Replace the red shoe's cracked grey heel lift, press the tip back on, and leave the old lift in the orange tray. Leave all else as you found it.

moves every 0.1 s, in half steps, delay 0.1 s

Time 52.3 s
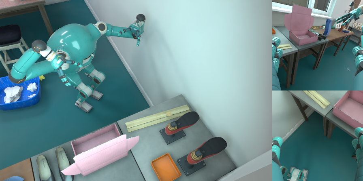C554 R419728439565573481466507406126t500425646i512574647m488574647e330740443 L497729526463508407409479535126t500575645i512426647m488426647e514790617

hold
R500496500e497494503 L500496500
R497486501e492482510 L497486501e498484506
R497474501e488468514 L497474501e497470507
R497464501e488458513 L499464502e495460507
R499456502e493452508 L499454502e496452505
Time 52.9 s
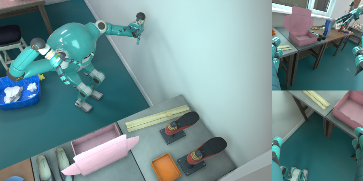C554 R419722439565573481466507406126t500425646i512574647m488574647e328733445 L497723526463507407409479535126t500575645i512426647m488426647e513784618

R499446502e501450503 L500446500e497446503
R500450500e499454502 L500452500498500499500e497450503
R503460499499500497500e496460505 L500460500e495458502
R502464501e494462504 L500464500e495462502
R499462502500500500500e497460503 L500462500e496458500
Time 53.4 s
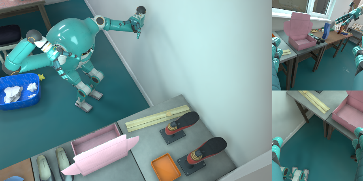C554 R419710439566573481466507406126t500425646i512574647m488574647e328721446 L497711526463507407409479535126t500575645i512426647m488426647e512771618

R500458500e499458502 L500458500e496456500
R500460500e497458503 L500460500e496458500
R498460499e495458502 L500462500e495458502
R500456500e497456501 L500456500e495454502
R500456500e497456503 L498456499501500498500e496454500
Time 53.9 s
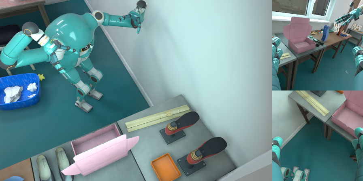C554 R418698439566573481466507406126t500425646i512574647m488574647e328709446 L497699526463507407409479535126t500575645i512426647m488426647e511759619

R500460500e494458504 L500460500e495458502
R500460500e495458502 L500462500e492460503
R500456500e495454502 L500458500e492456503
R502458501e494452504 L500458500e490456503
R503466499e488452508 L502466501e490460504
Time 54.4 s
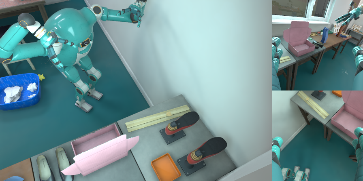C554 R418687439566573481466507406126t500425646i512574647m488574647e327697447 L497688526463507407409480535126t500575645i512426647m488426647e509747619

R503476497e482454512 L503478499e486470507
R503488499e487468510 L503490497501500503500e490484504
R503500499e496486505 L503500497
R503502499502500501500e502498501
L500498500
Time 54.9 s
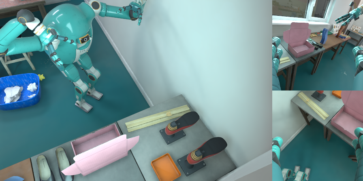C554 R419684439565573482466507406126t500425646i512574647m488574647e324690449 L498685526463507408409478535126t500575645i512426647m488426647e507743620

hold
hold
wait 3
R498500499
hold
hold
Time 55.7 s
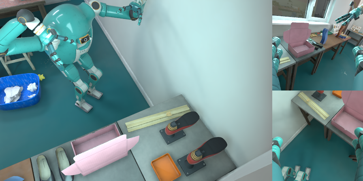C554 R419684439565573482466507406126t500425646i512574647m488574647e324690449 L497685526463507408409479535126t500575645i512426647m488426647e507743620

B501499500
B505496501
B512492502
B519487503
B526482504
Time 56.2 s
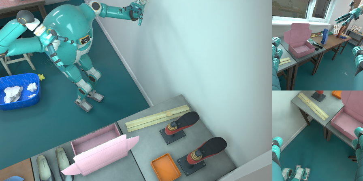C554 R422684434566573482466507406126t500425646i512574647m488574647e327690444 L500685522463507407409479535126t500575645i512426647m488426647e509743615

B533478505
B538475506
B543471507
B546468508
B550466508
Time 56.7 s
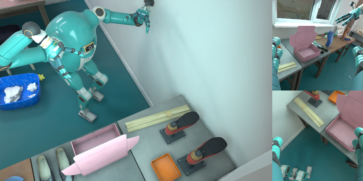C554 R436684412566573483468507405126t500425646i512574647m488574647e341690419 L512685501466507406408479532126t500575645i512426647m488426647e519743595

R501500498 B552465508
B554464508
B554464509
B553464509
B551465508
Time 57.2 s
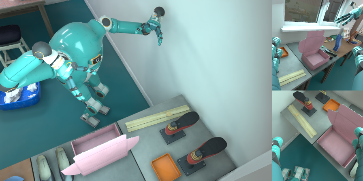C554 R457684381566573486471507404126t500425646i512574647m488574647e361690386 L530685473469508405407479529126t500575645i512426647m488426647e533743568

B549466507
B546469507
B541472507
B536475506
B530479505
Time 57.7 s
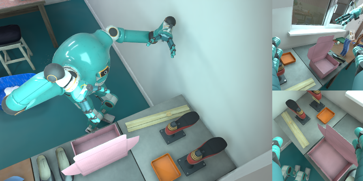C554 R475684357567573488474507404126t500425646i512574647m488574647e379690359 L545685450471508405406479527126t500575645i512426647m488426647e546743545

B524484504
B518488503
B511493502
hold
hold
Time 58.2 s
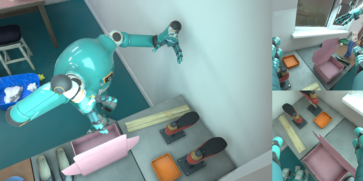C554 R481684348567573488475507403126t500425646i512574647m488574647e385690350 L551685443472508404406479526126t500575645i512426647m488426647e550743538

hold
hold
hold
R510504502500492494500t500502500i500499500m500499500 L506504492506502496500t500495500i500505500m500505500
R519508506502484486500t500505502i500496501m500496501 L508506486510504491500t500495502i500504502m500504502
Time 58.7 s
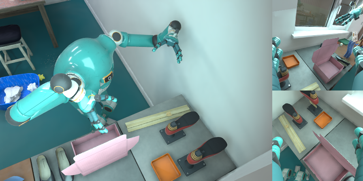C554 R482684349568572490477508403126t500425646i512574647m488574647e384690350 L551686443472509405406479526126t500574646i512427647m488427647e551742537

R526512506502478479500t500503500i500497500m500497500 L510508476513506488500t500497500i500503500m500503500
R530516506503474477500t500504500i500492500m500492500 L513512469517508485500t500493500i500508500m500508500
R533520505503472477500i500497499m500497499 L515514463519508484500t500491499i500510499m500510499
R535522504505472478500t500506499i500494499m500494499 L514514460520508482500t500490499i500510499m500510499
R535522504507472477500t500509499 L515516459518508482500t500492499i500510499m500510499
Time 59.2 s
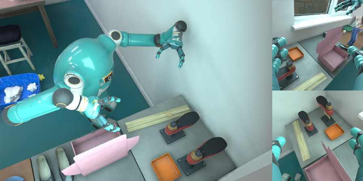C554 R490689351581557510503513401117t500432646i512566647m488566647e379694352 L554689434467528410406488530106t500563646i512439647m488439647e554732528

R537524504507472477500t500510500i500492500m500492500 L517518457519508480500t500494500i500511500m500511500
R542528504507470479500t500509500i500495500m500495500 L516522457519508480500t500495500i500512500m500512500
R546532504508470481500t500507500i500491500m500491500 L516522457517506481500t500494500i500512500m500512500
R552536506509468484500t500506500i500490500m500490500 L518524456515506480500t500493500i500512500m500512500
R555542508508468486500t500505500 L518526456515506478500t500492500i500512500m500512500
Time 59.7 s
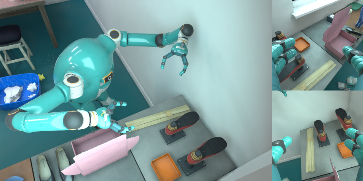C554 R502696353584540537533517407093t500445646i512555646m488555646e385698346 L559695423468548419407500536081t500553646i512455647m488455647e555722515

R565550510509468489500t500505500i500488500m500488500 L518530456516506476500t500491500i500512500m500512500
R575558513509468495500t500506500i500492500m500492500 L518532456514506477500t500491500i500512500m500512500
R579564519505470504500t500507500i500488500m500488500 L518536456512508477500t500491500i500512500m500512500
R582566523502476512500t500507500i500488500m500488500 L520540456512508477500t500491500i500512500m500512500
R578566526497482518500t500508500i500488500m500488500 L519542458512508477500t500489500i500512500m500512500
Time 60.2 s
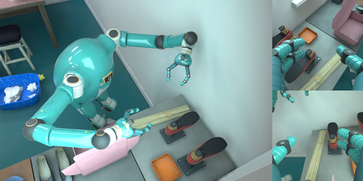C554 R522713358570536562558523421070t500453646i512540647m488540647e408700336 L565705411475565428411514544051t500541646i512472647m488472647e553716503

R577566527490486524500t500508500i500495500m500495500 L519546460510508476500t500488500i500508500m500508500
R573562528485490526500t500508500i500495500m500495500e604498495 L520550463506510474500t500488500i500512500m500512500
R568558530482494529500t500507500i500499500m500499500 L521554465506510474500t500495500i500505500m500505500
R561552530479498530500t500506499i500493499m500493499 L520558467504512476500t500494500i500506500m500506500
R556548527477500530500t500503500i500498500m500498500 L521560470501514477500t500494500i500506500m500506500
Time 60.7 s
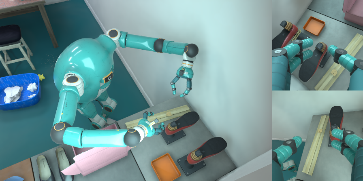C554 R541730366551560561558528424051t500464646i512532646m488532646e436700336 L570719401484574435422530554027t500528646i512484647m488484647e551717494

R550544525476500527500t500505499i500497499m500497499 L521568474500516478500
R548540526476500527500t500513498i500491499m500491499 L522570479500516478500t500494500i500506500m500506500
R546540525474502526500t500502500i500499500m500499500 L522574483499518480500t500494500i500506500m500506500
R543538526472502525500i500502501m500502501 L521576487497520481500t500494500i500506500m500506500
R540536525472502525500t500495501 L519576491495522485500t500494500i500505500m500505500
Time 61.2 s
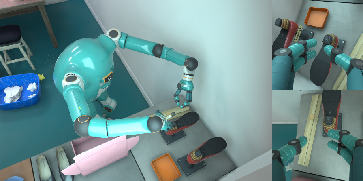C554 R553742373533583544552523418040t500470645i512527646m488527646e459696345 L577739395487577437439544566009t500519646i512493647m488493647e550725491

R538536524472502525500e580480557 L520578493495522487500t500494500e497530497
R537536522471502523500 L519576495496524490500t500494500
R537532522469502522500 L518574499496524490500t500494500
R535534521471502523500 L513566499496520494500t500494500
R532530522472502521500 L512552498498516495500t500494500
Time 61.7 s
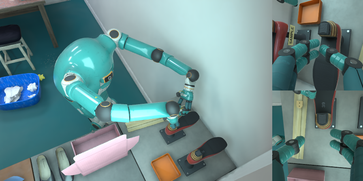C554 R563752378513597520546512412045t500468645i512530647m488530647e481694362 L581759394481576437459552575000t500510646i512496647m488496647e548733488

R528530520470500520500 L510540496499510497500t500496498i500503498m500503498
R527528518473500517500 L507532494t500491495i500508496m500508496
R525530517483502510500 L503516497t500487493i500511495m500511495
R523530514491500505500 Lt500478487i500517491m500517491
R515520506 L500500500
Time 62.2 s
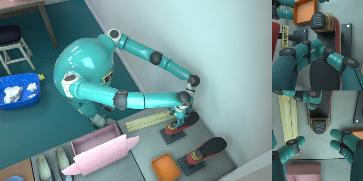C554 R569760383500600501545501411045t500468645i512530647m488530647e495700380 L583766393479575438463553576000t500504644i512499645m488499645e546734485

Lt500481488
Lt500482489
hold
R500502500 L501502498
R502516496 L499518493
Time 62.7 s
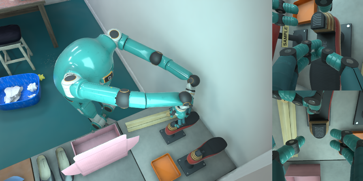C554 R570761383500600500546500411045t500468645i512530647m488530647e496701381 L583766393479576438463553576000t500503643i512499645m488499645e546734484

R502532494499502497500 L495532485501502498500
R502538494 L496540483
R502534494 L497536486
R503528499 L499530493
R502522501 L499522497
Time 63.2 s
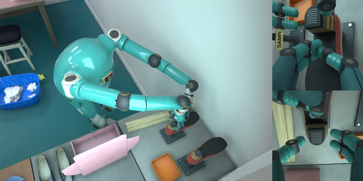C554 R571770382501600500545499411045t500468645i512530647m488530647e496705380 L582775390479576438464553577000t500503643i512499645m488499645e543736480

R500512500 L500516500
L500516500t500483490i500517492m500517492
L500516500500500500500t500487493i500514494m500514494
Rt500504500i500496500m500496500 Lt500491495i500510496m500510496
Rt500505500i500495500m500495500 Lt500494497i500507497m500507498
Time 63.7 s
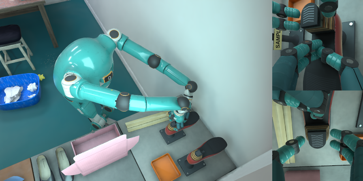C554 R570771382501600500545499411044t500468645i512530647m488530647e496705379 L582776390480575437464554576000t500504644i512500646m488500645e543737480

Ri500495500m500495500 Lt500498499i500504498m500504499
Rt500505500i500495500m500495500 Lt500498499i500503499m500503500
Rt500505500i500495500m500495500
Ri500495500m500495500
Rt500505500i500495500m500495500
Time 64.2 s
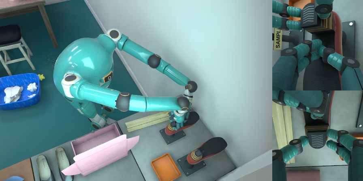C554 R570771382501600500545499411030t500476645i512523647m488522647e496705379 L582776390480575437464554576000t500506645i512500646m488500645e543738480

Rt500499500i500499500m500495500
Rt500499500m500495500
Rt500509497i500492498m500494498
Rt500519493i500486495m500488495
Rt500517494i500488496m500490496
Rt500517494i500487496m500489496
Rt500518493i500485495m500487495
Rt500521492i500483494m500485494
Rt500523491i500482494m500484494
R504500500t500524490i500481493m500483494
hold
Rm500483493
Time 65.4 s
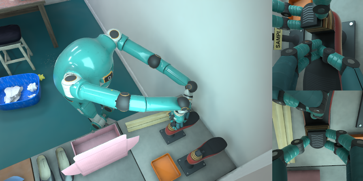C554 R571771382501600500545499411025t500478645i512521647m488519646e496706380 L582776390480575437464554576000t500506645i512500646m488499646e543737480

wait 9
R502498501
R502496501
hold
R504494502
R504492502
R503492499t500521491i500482493m500484494
R500496496t500516494i500486495m500488496
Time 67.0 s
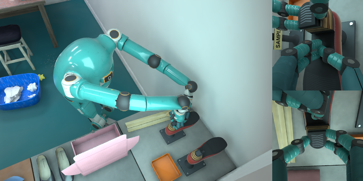C554 R571770382501600500545499411025t500478645i512521647m488519646e496705380 L582776390480575437464554576000t500506645i512500646m488499646e543737480

R501490498
R501480498
R501470498
R501466498
R500478500
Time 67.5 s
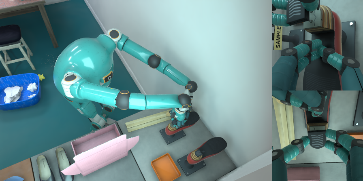C554 R571763382501600500545499411025t500478645i512521646m488519646e496702380 L582776390480575437464554576000t500506645i512500646m488499646e543737480

R502492501
hold
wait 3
R502504496
hold
hold
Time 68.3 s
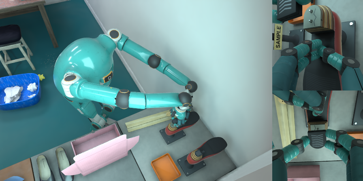C554 R571762382501600500545499411025t500478645i512521646m488519646e496702381 L582776390480575437464554576000t500506645i512500646m488499646e543737480

hold
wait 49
R499502502 L500508500
R497504507500502500500 L501496503
R493504512 L508480518502496501500
R487504521500504500500 L515460538502490501500t500499499i500499499m500499499
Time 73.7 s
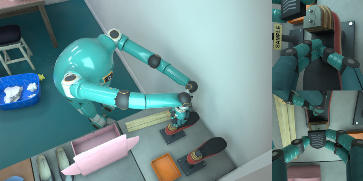C554 R570763383501600500544499410025t500478645i512521646m488519646e495701379 L583774391480576438463553576000t500506645i512500646m488499646e545738483

R481504531e491478490 L518442555502484501500t500498499m500499499
R475508540501506503500e487476490 L519428560502482501500e532486574
R464512556501510503500e486474488 L517420559504480502500t500504501i500494501m500494501
R456518571500512500500 L513416553504478502500t500515501i500483501m500483501
R452528580500512500500 L510410549502476501500t500520501i500478501m500478501
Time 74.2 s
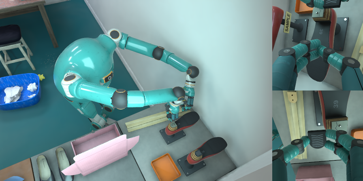C554 R562765397501600500537499407025t500478645i512521646m488519646e491693376 L588754406492577437450551570000t500510645i512494646m488493646e552733501

R450544579501512503500t500517494i500485495m500487495 L508414549504474502500t500519500i500481500m500480500
R459564568502510501500e505500509 L508408544504472502500t500512500i500486500m500486500e508478518
R468584552502508501500t500518493i500484494m500486495 L505404541504472502500e508448527
R482600529 L504410538506472502500
R493604512t500520492i500483494m500485494 L505402541504472500500
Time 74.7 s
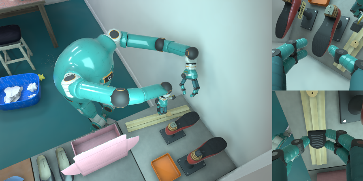C554 R552784413500600500530500404025t500478645i512521646m488519646e493696378 L590729419508579440433549556039t500529645i512473647m488473647e554721510

R498606504 L501410539504472500500
R501598498 L503408540504472502500
R501580498 L503410545504472502500
R500560500t500518493i500484494m500486495e511530511 L504416547504474500500
R500536500t500516494i500486495m500488496e507516509 L505436545504480500500
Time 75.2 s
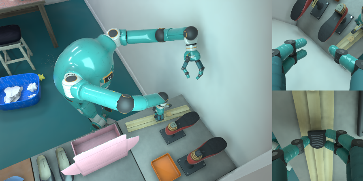C554 R551808413499600500530501404025t500478645i512521646m488519646e497710380 L591704431522581446420547538040t500529645i512472647m488472647e553705513

R499518502t500512496i500490497m500491497e503510503 L506458539502488501500
Rt500504499i500496499m500497499 L505480524
Rt500499500i500501500m500501500
R501498498t500498500i500502500m500502500
R501494498t500497500i500503500m500503500 L498500499
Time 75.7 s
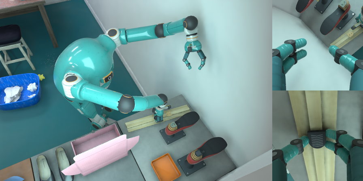C554 R551810413500600500530500405029t500475645i512522647m488521646e497711380 L591699436525582448418546534040t500529645i512472647m488472647e552702515

R500484500t500497500i500504500m500504500
R499472502t500493500i500508500m500509500
R500470500 L500502500
R500472500t500496500
R500484500m500503500
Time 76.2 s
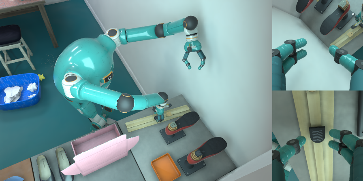C554 R551804413500600500530500405044t500468645i512530647m488529646e496707379 L591699436525582448418546534040t500529645i512472647m488472647e552702516

hold
R500500500
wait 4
R500498500
hold
hold
hold
